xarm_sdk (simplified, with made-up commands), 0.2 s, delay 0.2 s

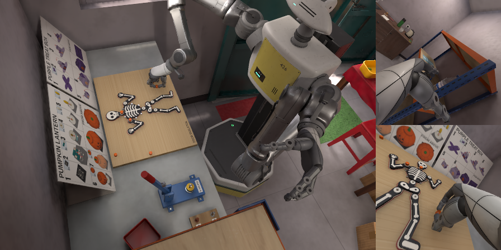R 495 -345 54, 4 -2 -100, 90 -44 4, 2, tips 18 38 122, 19 64 123, 7 48 70, -11 46 62. L 554 377 575, 99 -14 -3, -14 -99 7, 104, tips 9 10 133, 25 -112 135, 7 -113 135, -11 -113 131. Base. Camera 899 433 1108, -34 -40 -85, -85 51 11
right.set_servo_cartesian([495.4, -345.2, 53.5, 177.4, 0.2, 63.8])
right.set_gripper_position(16)
right.move_thumb(17.6, 37.6, 121.8)
right.move_index(18.6, 63.8, 123.4)
right.move_middle(6.6, 47.7, 70.4)
right.move_ring(-10.8, 45.7, 62.5)
left.set_servo_cartesian([554.4, 377.0, 575.4, 108.9, -85.5, 63.1])
left.set_gripper_position(850)
left.move_thumb(8.8, 9.9, 133.1)
left.move_index(24.9, -112.5, 134.8)
left.move_middle(6.5, -112.5, 135.3)
left.move_ring(-11.4, -113.2, 131.3)
base.move(0.0, 0.0, 0.0)

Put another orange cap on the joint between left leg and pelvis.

right.set_servo_cartesian([545.1, -289.8, 53.1, 177.4, 0.3, 63.8])
right.set_gripper_position(0)
right.move_thumb(17.6, 40.6, 120.8)
right.move_index(18.8, 60.7, 122.2)
right.move_middle(6.6, 47.9, 71.7)
right.move_ring(-11.1, 45.3, 63.6)
left.set_servo_cartesian([555.5, 378.3, 574.3, 108.1, -85.4, 64.0])
